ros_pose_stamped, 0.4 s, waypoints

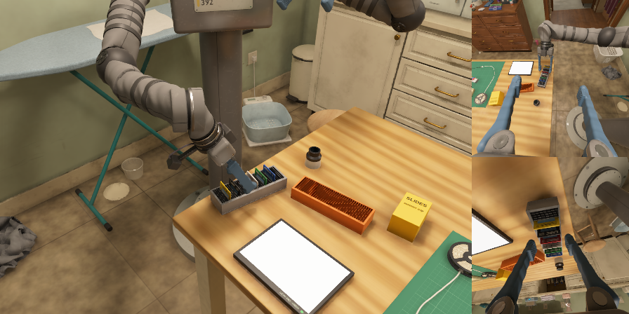R 615 -39 70, -16 44 -88, -94 -35 0, 64. L 398 150 396, 49 -60 -63, -85 -49 -20, 124. Camera 1285 -156 669, -77 12 -62, 16 99 -1
right_pose: {position: {x: 0.6146, y: -0.0395, z: 0.0699}, orientation: {x: -0.798, y: 0.553, z: 0.198, w: 0.137}}
right_gripper: {position: 0.0644}
left_pose: {position: {x: 0.3984, y: 0.1501, z: 0.3956}, orientation: {x: 0.760, y: -0.486, z: 0.410, w: 0.132}}
left_gripper: {position: 0.1240}

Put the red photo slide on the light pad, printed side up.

right_pose: {position: {x: 0.6144, y: -0.0400, z: 0.0549}, orientation: {x: -0.797, y: 0.554, z: 0.197, w: 0.137}}
